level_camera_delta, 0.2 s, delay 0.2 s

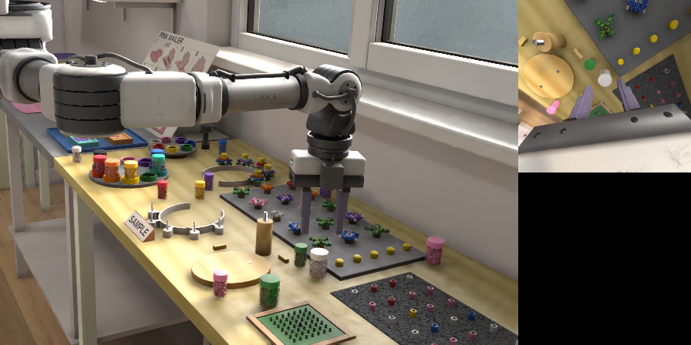R 121 397 968, -1 100 0, 99 1 12, 44. Base. Camera 488, 2 31 95, 100 -5 0

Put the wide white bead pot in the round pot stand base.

R502519494500500500500 B500500500
